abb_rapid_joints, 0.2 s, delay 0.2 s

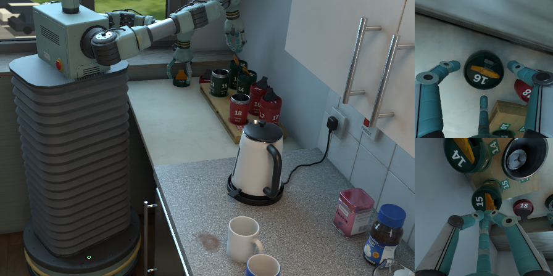R joints 104 14 -106 38 -115 102 71, 714 -225 1073, 20 -12 -97, -17 97 -16, 0, tips 0 -8 147, 6 3 147, -6 3 147. L joints 78 4 -81 63 -141 112 41, 580 -4 891, 0 0 -100, 94 35 0, 95, tips 0 56 146, 48 -28 147, -48 -28 147. Torso joints 381. Base. Camera -810 -1651 1827, 60 62 -51, 74 -66 6
T_ROB_R: MoveAbsJ [104.0,13.9,-106.4,38.2,-114.5,102.0,70.8], vmax, fine, tool0;
T_ROB_R: g_MoveTo 0.0;
T_ROB_R: Set_thumb [0.0,-7.7,146.9];
T_ROB_R: Set_index [6.3,3.4,147.4];
T_ROB_R: Set_middle [-6.2,3.5,147.4];
T_ROB_L: MoveAbsJ [77.8,4.3,-81.0,62.6,-141.0,111.5,41.3], vmax, fine, tool0;
T_ROB_L: g_MoveTo 95.3;
T_ROB_L: Set_thumb [0.0,55.9,146.3];
T_ROB_L: Set_index [48.0,-28.3,147.0];
T_ROB_L: Set_middle [-48.1,-27.7,146.8];
Set_torso [380.7];
Set_base [0.0,0.0,0.0];

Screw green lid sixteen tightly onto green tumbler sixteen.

T_ROB_R: Set_thumb [0.0,-3.0,144.5];
T_ROB_R: Set_index [-0.1,-0.1,143.9];
T_ROB_R: Set_middle [0.2,0.0,143.8];
T_ROB_L: MoveAbsJ [75.6,3.8,-81.3,61.2,-141.6,109.1,41.7], vmax, fine, tool0;
T_ROB_L: g_MoveTo 81.2;
T_ROB_L: Set_thumb [0.0,47.5,147.1];
T_ROB_L: Set_index [42.2,-24.2,147.0];
T_ROB_L: Set_middle [-41.6,-24.3,146.8];
Set_base [0.1,0.0,0.0];
